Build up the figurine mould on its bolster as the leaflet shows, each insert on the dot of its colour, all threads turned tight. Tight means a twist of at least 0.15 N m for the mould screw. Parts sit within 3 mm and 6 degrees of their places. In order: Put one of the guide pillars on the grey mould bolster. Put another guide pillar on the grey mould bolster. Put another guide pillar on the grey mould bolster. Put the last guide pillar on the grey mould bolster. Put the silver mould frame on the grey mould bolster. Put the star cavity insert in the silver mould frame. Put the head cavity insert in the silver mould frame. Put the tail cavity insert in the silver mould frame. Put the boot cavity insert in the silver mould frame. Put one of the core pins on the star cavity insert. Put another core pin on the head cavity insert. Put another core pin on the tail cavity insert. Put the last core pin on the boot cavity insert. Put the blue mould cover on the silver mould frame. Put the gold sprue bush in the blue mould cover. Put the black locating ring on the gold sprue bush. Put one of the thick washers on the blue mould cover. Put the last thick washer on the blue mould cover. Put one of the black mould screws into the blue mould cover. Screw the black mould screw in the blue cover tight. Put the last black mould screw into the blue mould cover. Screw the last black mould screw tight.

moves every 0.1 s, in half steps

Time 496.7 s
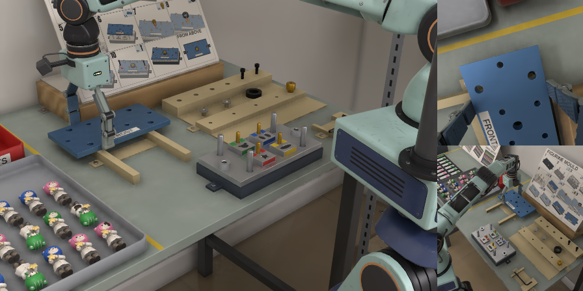C529 R436655535500600500433500574119e517559512

hold
hold
R504500496
R509498491
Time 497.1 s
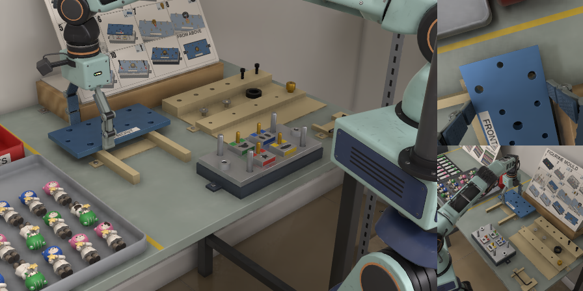C529 R436655534500600500432500574119e517558512

R509498491
R504498494500500500510
hold
hold
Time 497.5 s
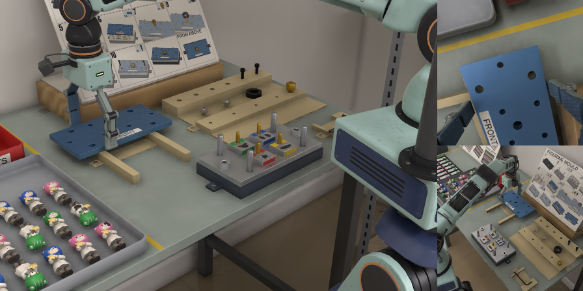C529 R437654533500600500432500573127e518556513

hold
R504502502
R519502518
R533504533
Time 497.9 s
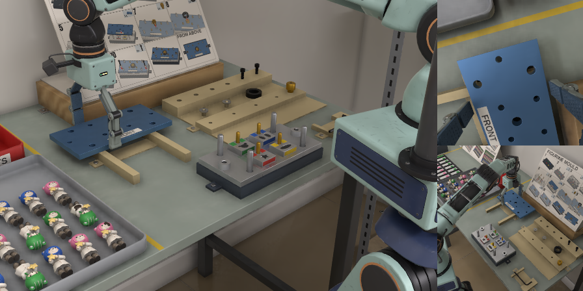C529 R439655536500600500432500573130e519555514

R541504540
R546506544e531482537
R535506539
R509506515
